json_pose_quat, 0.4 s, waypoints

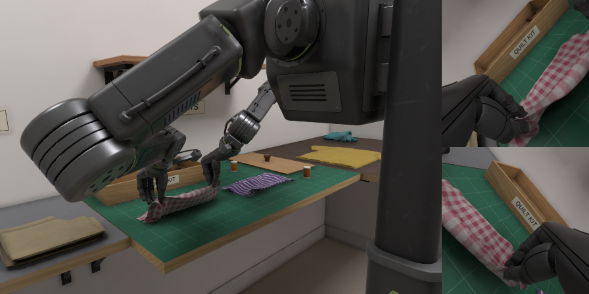R 426 27 63, 6 1 -100, 96 26 7, 0, tips 10 29 106, 16 39 104, 4 40 106, -11 38 102, -23 40 92. L 414 213 64, 6 -1 -100, -98 18 -6, 0, tips 14 -28 104, 21 -37 104, 3 -36 104, -11 -39 103, -23 -40 92. Base. Camera -240 573 336, 74 -65 -19, -67 -75 -2
{"right": {"position": [0.426, 0.027, 0.063], "rotation": [0.022, 0.609, 0.792, 0.025], "gripper": 0.000, "thumb": [0.010, 0.029, 0.106], "index": [0.016, 0.039, 0.104], "middle": [0.004, 0.040, 0.106], "ring": [-0.011, 0.038, 0.102], "little": [-0.023, 0.040, 0.092]}, "left": {"position": [0.414, 0.213, 0.064], "rotation": [0.020, -0.640, 0.767, -0.025], "gripper": 0.000, "thumb": [0.014, -0.028, 0.104], "index": [0.021, -0.037, 0.104], "middle": [0.003, -0.036, 0.104], "ring": [-0.011, -0.039, 0.103], "little": [-0.023, -0.040, 0.092]}, "base": [0.000, 0.000, 0.000]}

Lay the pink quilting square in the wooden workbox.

{"right": {"position": [0.487, 0.029, 0.138], "rotation": [0.060, 0.607, 0.789, 0.077], "thumb": [0.014, 0.052, 0.097], "index": [0.016, 0.030, 0.100], "middle": [0.004, 0.033, 0.102], "little": [-0.023, 0.041, 0.092]}, "left": {"position": [0.476, 0.216, 0.139], "rotation": [0.061, -0.638, 0.764, -0.074], "thumb": [0.014, -0.042, 0.100], "index": [0.017, -0.031, 0.101], "middle": [0.004, -0.034, 0.103]}}
